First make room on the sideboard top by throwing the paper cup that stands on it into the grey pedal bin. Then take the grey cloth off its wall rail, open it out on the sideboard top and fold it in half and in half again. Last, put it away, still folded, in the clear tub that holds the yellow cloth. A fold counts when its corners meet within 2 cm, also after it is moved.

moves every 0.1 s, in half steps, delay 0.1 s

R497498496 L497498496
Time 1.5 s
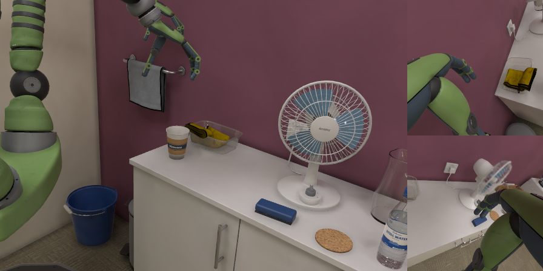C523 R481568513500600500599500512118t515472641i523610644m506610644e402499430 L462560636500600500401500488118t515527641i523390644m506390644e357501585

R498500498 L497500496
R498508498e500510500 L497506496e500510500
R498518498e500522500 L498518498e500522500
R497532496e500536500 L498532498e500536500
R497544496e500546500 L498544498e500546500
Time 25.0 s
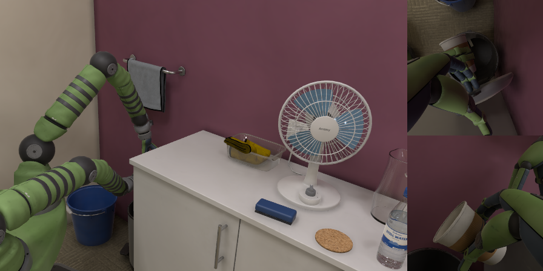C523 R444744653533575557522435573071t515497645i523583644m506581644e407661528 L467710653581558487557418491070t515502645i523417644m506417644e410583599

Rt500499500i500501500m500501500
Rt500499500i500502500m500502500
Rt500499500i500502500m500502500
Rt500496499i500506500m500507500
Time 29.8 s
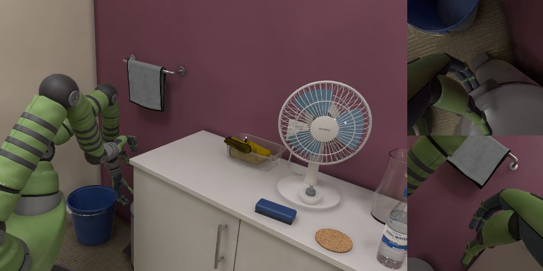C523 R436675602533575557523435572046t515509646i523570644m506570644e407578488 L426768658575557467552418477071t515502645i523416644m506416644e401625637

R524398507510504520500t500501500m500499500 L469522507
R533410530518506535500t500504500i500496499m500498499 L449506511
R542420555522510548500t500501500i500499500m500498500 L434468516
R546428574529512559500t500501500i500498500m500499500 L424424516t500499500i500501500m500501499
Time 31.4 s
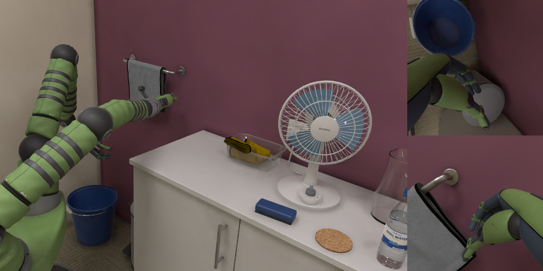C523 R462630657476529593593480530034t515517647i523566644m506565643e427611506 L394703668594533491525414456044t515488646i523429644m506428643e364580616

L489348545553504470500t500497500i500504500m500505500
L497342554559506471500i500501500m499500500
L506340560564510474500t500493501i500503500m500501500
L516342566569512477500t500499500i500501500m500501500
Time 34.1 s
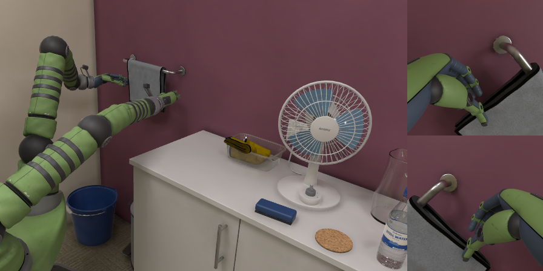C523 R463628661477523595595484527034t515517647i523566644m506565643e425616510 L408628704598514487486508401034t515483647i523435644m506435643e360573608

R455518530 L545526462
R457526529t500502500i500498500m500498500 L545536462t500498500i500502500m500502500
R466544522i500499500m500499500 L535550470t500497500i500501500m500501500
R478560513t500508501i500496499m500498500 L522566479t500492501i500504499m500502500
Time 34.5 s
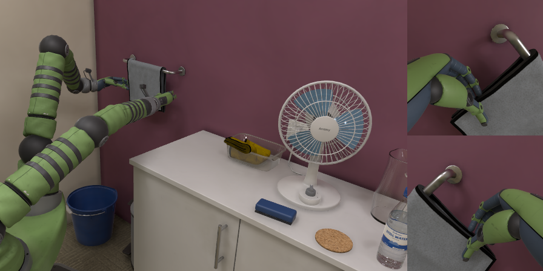C523 R457632665476523594595484528032t515518647i523565644m506564643e421619514 L414633699598514487486508401032t515483647i523436644m506436643e361573607

R487578505t500504500i500496500m500496500 L512578487t500496500i500504500m500504500
R492582502 L505584493t500497500i500502500m500501500
R498562498i500500501m500499500 L499562496t501491500i499505499m500503499
Rt500509500i499496499m500498499 Lt500501500i500500501m500500501
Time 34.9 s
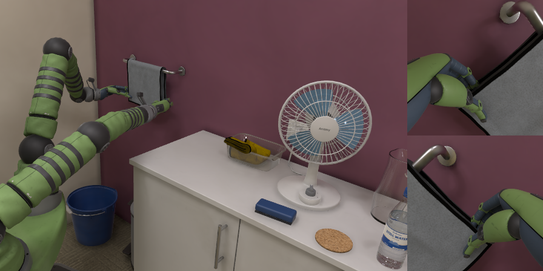C523 R455643667477523595595484527023t515522647i523561644m506560643e424625515 L417645697598514487486508401023t515477647i523439643m506438643e364577613

Rt500502500i500499500m500499500 L497512496t500495500i500504499m500503500
Rt500506500i500495499m500497500 Lt500501499i501500500m500501500
Rt500502500i501497501m500497501 Lt500498499i500504500m500505500
Rt500503499i500496500m500496500 Lt500497499
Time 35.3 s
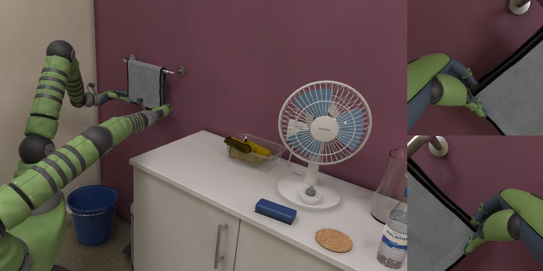C523 R455646667477523595595484527015t515528647i523557643m506558643e425627515 L416648697598514487486508401017t515473647i523442643m506441643e364578614

Rt500503499i500496500m500496500 Lt500495500i500503501m500505501
Rt500503499i500495500m500495500 Lt500495499i500504500m500505500
Rt500505499m500496500 Lt500495499i500505500m500505499
Rt500505499i500496500m500495500 Lt500495500i500505500m500506500
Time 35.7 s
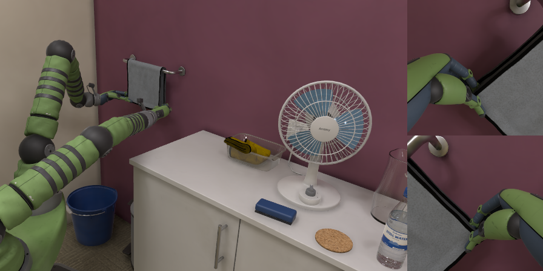C523 R455646667477523595595484527005t515532646i523552644m506553644e425627515 L417648697598514487486508401006t515468646i523447644m506447644e364578614

Rt500505499i500495500m500495500 Lt500495499i500505500m500505500
Rt499500500i500494500m500495500 Lt499500500i500507499m500505500
Ri499496499m500494499 Li500503499m500506499
Ri499498499m500493499 Li499502499m500507499
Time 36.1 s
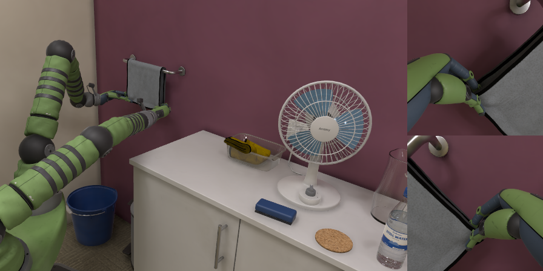C523 R455646667477523595595484527002t515533646i524550645m506549645e425626515 L417648697598514487486508401003t515468646i524450645m506451645e364578614

Rt500501500m500493499 Lt500499500m500507499
Rt500501500i499497499m500498499 Lt500496500i499504498m500502498
Rt500509499i499493497m500497497 Lt501488500i498509497m500503497
Rt501516499i498490495m500495496 Lt501481499i497512495m499506496
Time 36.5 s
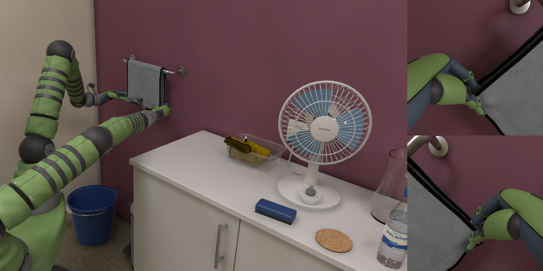C523 R455646667477523595595484527002t515531646i523549645m506547645e425626515 L417648697598514487486508401003t515470646i523451644m506454645e364578614

Rt501521498i497487494m499492496 Lt501479498i497513494m499507496
R494498493m499492496 L495496495
R482494473 L482494473
R469486447 L467488448
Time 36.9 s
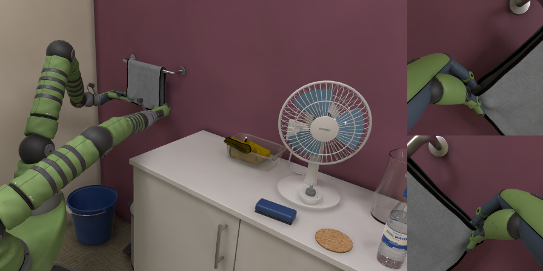C523 R455646666477523595595484527000t514533646i523548644m506548645e426625514 L416648697598514487486508401001t514468646i523452644m506453644e364577613

R459474421 L459474421
R458466409 L459466411
R468470427 L471470428500502500500
R480482455500498500500 L483480457
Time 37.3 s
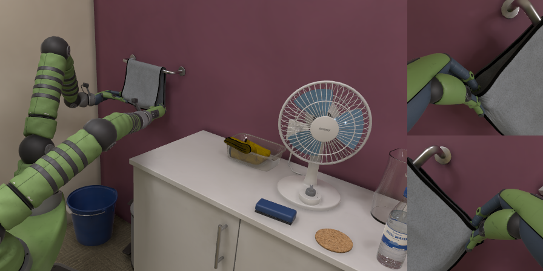C523 R450643655477522595595484527000t514533646i523548644m506548645e432612503 L411645686598514487486508401001t514468646i523452644m506453644e360571605

L492492481
hold
hold
hold
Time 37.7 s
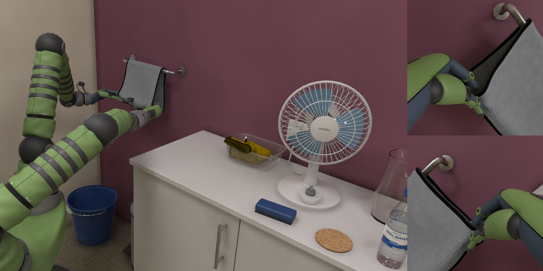C523 R448642652476522595595484528000t514533646i523548644m506548645e433610501 L409643682598514486485508401001t514468646i523452644m506453644e359570603

hold
hold
hold
hold
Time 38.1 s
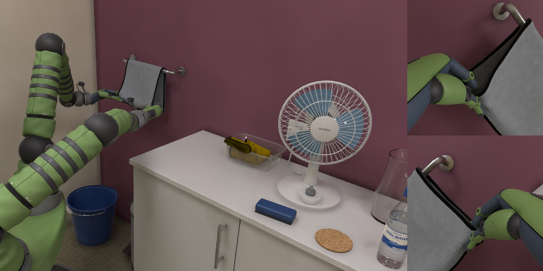C523 R448642652476523594595484528000t514533646i523548644m506548645e433610501 L409643682598514486485508401001t514468646i523452644m506453644e359570603

hold
R500496498 L500496498
R500492498e498494502 L500492498e498496502
R499484496e498486502 L500484498e498488502
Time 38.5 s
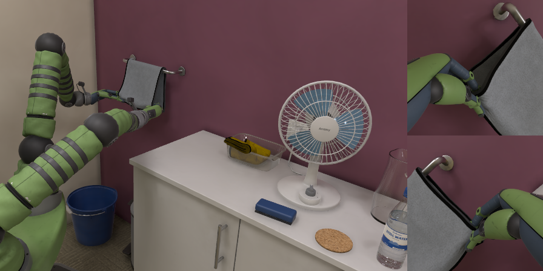C523 R448641652476523594595484528000t514533646i523548644m506548645e433610501 L409643682598514486485508401001t514468646i523452644m506453644e359570603

R497472496e498476502 L498472498e501478504
R497462496e498466502 L498462498e501466504
R498452498e498456502 L498452498e501456504
R498442498e498448502 L500442498e500448502
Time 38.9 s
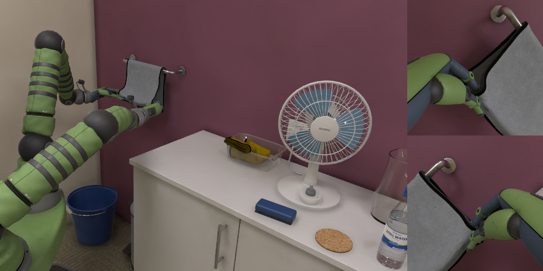C523 R448638652476522594595484528000t514533646i523548644m506548645e433605501 L409639682598514486485508401001t514468646i523452644m506453644e359565603

R498434498e496442503 L500434498e500442498
R500428498e494438501 L500428498e499438494
R500430498e496438501 L497432496e500440498
R500432498e496440501 L497432496e500440500
